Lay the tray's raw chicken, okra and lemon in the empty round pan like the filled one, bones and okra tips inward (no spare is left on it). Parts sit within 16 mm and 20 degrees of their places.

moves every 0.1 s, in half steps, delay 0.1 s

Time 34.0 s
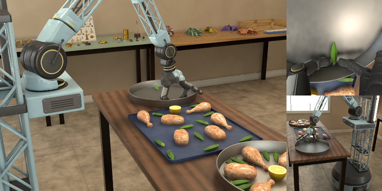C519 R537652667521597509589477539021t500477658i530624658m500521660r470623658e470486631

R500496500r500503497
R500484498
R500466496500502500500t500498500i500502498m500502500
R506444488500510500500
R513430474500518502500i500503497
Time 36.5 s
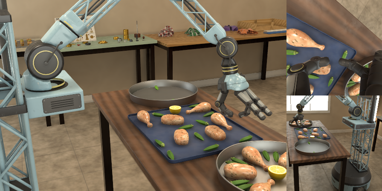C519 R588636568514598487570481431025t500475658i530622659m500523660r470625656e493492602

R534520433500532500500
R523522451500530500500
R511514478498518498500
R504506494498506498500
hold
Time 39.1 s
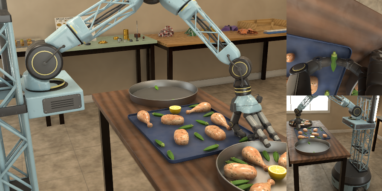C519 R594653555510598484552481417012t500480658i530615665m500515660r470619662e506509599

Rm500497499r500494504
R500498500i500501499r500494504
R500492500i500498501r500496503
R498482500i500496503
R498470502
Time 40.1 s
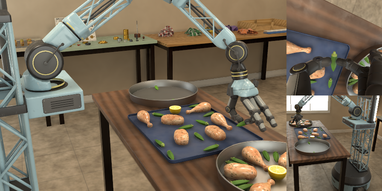C519 R591638563511598485555481419012t500480658i530611668m500515660r470611668e499499602

R469490605500492500500
R468498605500492502500
R468500605500492502500
R469502607498492500500
R469500605500492500500
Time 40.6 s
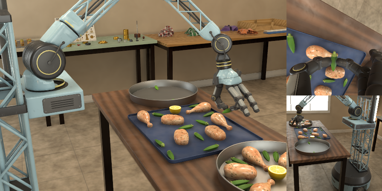C519 R583635591512598485561480423012t500480658i530610668m500515660r470611668e488494617

R469500607500492500500
R471500605500494500500
R469500607500494500500
R469500605500492500500
R468500605500492500500
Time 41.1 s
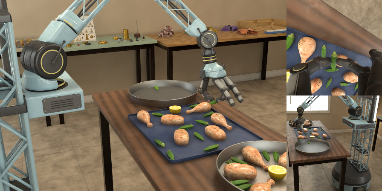C519 R574635619514598485565479427012t500480658i530610668m500515660r470611668e478492631

R470500605500492500500e461508553
R469500605500492500500
R469500605500492500500
R469500605500492500500
R468500605500492500500
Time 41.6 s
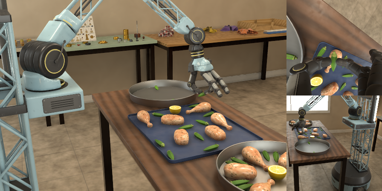C519 R566635647516598485570479432012t500480658i530610668m500515660r470611668e467494645

R469500607500492500500
R469500605500492500500
R471500605500492500500
R469500605500492500500
R469500607500492500500
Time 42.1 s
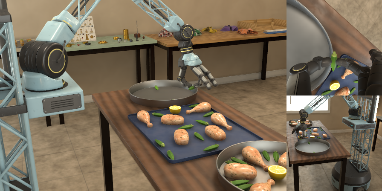C519 R557635676517598486575478438012t500480658i530610668m500515660r470611668e458498656

R469500607500492500500
R469500605502492500500
R468502603502492500500
R471502605500492498500
R470506603500492498500
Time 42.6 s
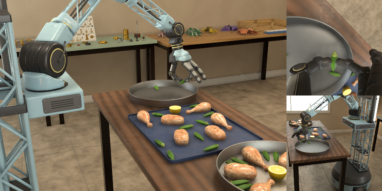C519 R549635701518598487579478443012t500480658i530610668m500515660r470611668e451505665

R470512601500492500500
R472518591500494500500
R480526569502492500500e489542530
R485528544502492500500e492530520
R492518520
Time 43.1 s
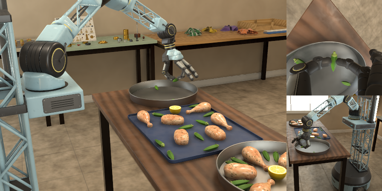C519 R542640727519597488583477449012t500480658i530610668m500515660r470611668e446516675

hold
hold
hold
hold
R500518500500498500500
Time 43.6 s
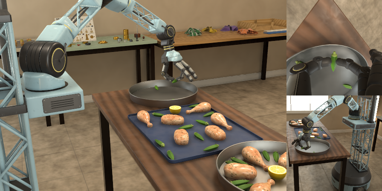C519 R541642728519597489584477450012t500480658i530610668m500515660r470611668e446518676

R500536498
R500544498
R502538500500498498500t500501500
R500528498m500499500
R500518500t500499500m500501500
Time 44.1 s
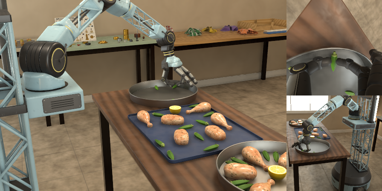C519 R541651728520597488584477451012t500480658i530610668m500515660r470611668e448523677

R500506500
Rt500498500m500501500
Rt500496500i500505497m500505500r500505496
Ri500510493m500506500r500509493
Rt500498500i500511492r500511492
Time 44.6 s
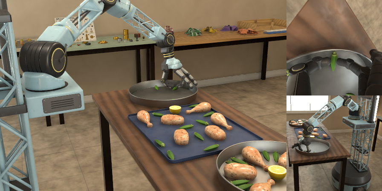C519 R541652728520597489584477451015t500478658i530611667m500517660r470611667e448524678

Ri500509493r500509493
Ri500506495r500506495
hold
hold
R500482498i500501499r500501499
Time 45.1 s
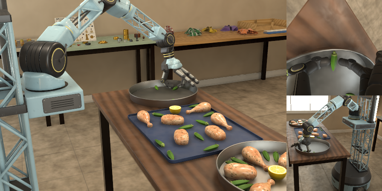C519 R541652728520597489584477451022t500476658i530624658m500522660r470624658e448524678

R500464496500502500500m500499500
R498440484500510500500
R495430466500520502500
R492438436500530502500
R490458408500536500500
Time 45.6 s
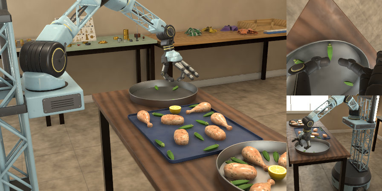C519 R540639723519597487579477443021t500476658i530624657m500521660r470624657e445516675

R487478392500538500500
R487492388500538502500
R487500386498536502500
R487500386498536502500
R485500388498538502500
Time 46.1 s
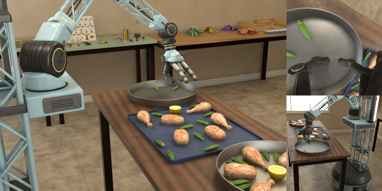C519 R537635694513598482555478420021t500476658i530624657m500521660r470624657e441503668

R487500386500538500500
R487502388500538500500
R487498386498538502500e502482484
R487500386498538502500
R487500386498536500500
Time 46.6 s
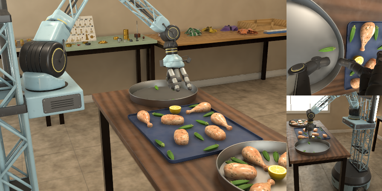C519 R534635664506598479524479405021t500476658i530624657m500521660r470624657e442495662

R487500386500536500500
R487500386500538502500
R487500386498538502500
R487500386498536500500
R487500388500536500500
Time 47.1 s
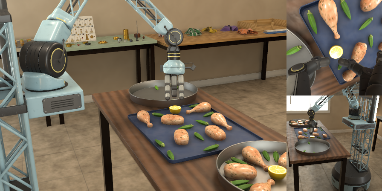C519 R530636633498598479490479403021t500476658i530624657m500521660r470624657e446490655

R487498386500538500500
R487500386500538502500
R487500386500536502500
R487500386498536500500
R487498386498538500500
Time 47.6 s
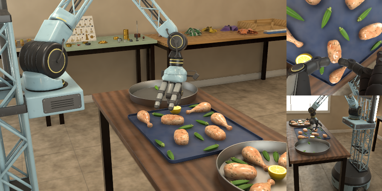C519 R527636603491598482458480412021t500476658i530624657m500521660r470624657e455487646

R487498388500538500500
R487500386500536500500
R487500384500536500500e549508463
R485500386500536500500e551512461
R487500386498538500500e553512455
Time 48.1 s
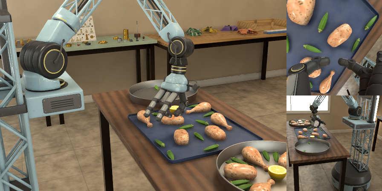C519 R523635573486598486430480431021t500476658i530624657m500521660r470624657e468486635

R487500386498538500500e555512449
R487502386500536500500e557516445
R485504386500536500500e559520441
R487508390500538500500
R488514398500538500500
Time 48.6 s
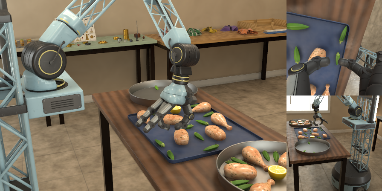C519 R520636545482598492412480457021t500476658i530624657m500521660r470624657e483490620

R492520420498536500500
R493522446498534500500
R497514474500522500500
hold
hold
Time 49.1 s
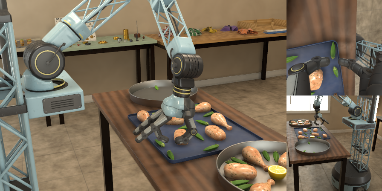C519 R518640527480598497403480485021t500476658i530624657m500521660r470624657e495497608

hold
hold
R498522502498498500500
R498542502
R498550502500498500500
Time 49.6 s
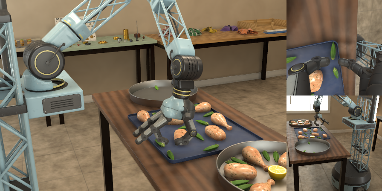C519 R518643527480598497403480485021t500476658i530624657m500521660r470624657e496498608

R500544500
R498532502
R500522502
R508510502500500496500
R516504502
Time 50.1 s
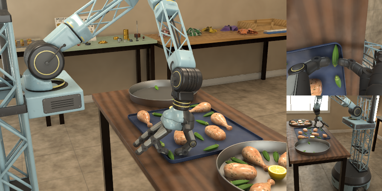C519 R518653528480598497403480484021t500476658i530624657m500520659r470624657e501504606

R518502502
R514500502t500501500m500498500
R508502502t500504500m500499500
hold
Rt500504500
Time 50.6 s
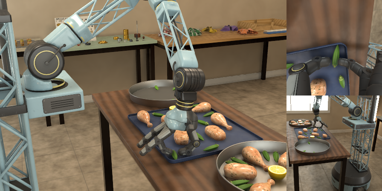C519 R522653528482598497403482484018t500479658i530624657m500520660r470624657e501504606

R500502500t500504500
hold
Rt500503500
Rt500503500
Rt500503500
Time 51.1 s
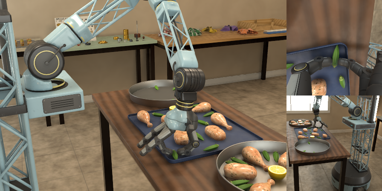C519 R522653528482598497403482484014t500483658i530624657m500520660r470624657e501504606

Rt500499500i500499501m500497499r500499501
Rt500499499i500493506m500495498r500494505
Rr500493506
Rt500501499i500492506r500492506
Ri500496503m500498499r500496503
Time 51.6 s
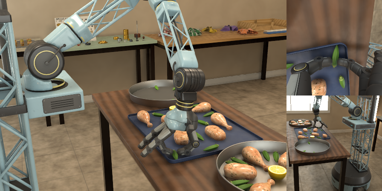C519 R522653528482598497403482484012t500482657i530619662m500518659r470619661e501505606

Rt500501500i500501499m500499500r500501499
Rt500500501i500505496m500501500r500505496
R500498500t500499500
R500496500i500507495m500499500r500506495
Rt500502499i500501499m500496499r500501499
Ri500493505m500495499r500494505
